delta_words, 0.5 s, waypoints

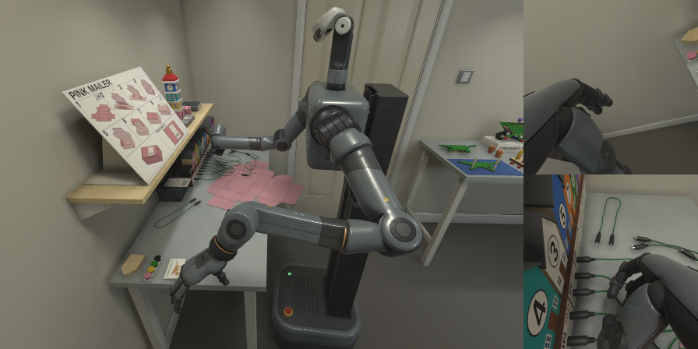R -299 682 1373, -51 86 -1, 40 25 88, 11, tips 17 27 108, 26 66 109, 6 44 75, -13 40 67. L -150 569 400, 0 100 0, 94 0 35, 96, tips 17 13 122, 29 -106 123, 6 -107 125, -18 -107 121. Base. Camera 743, 0 51 86, 100 0 0

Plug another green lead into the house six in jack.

R right 6 up 3 tipaway 0 open 1t500499500i500500500m500500500r500500500 L right 0 B500500500
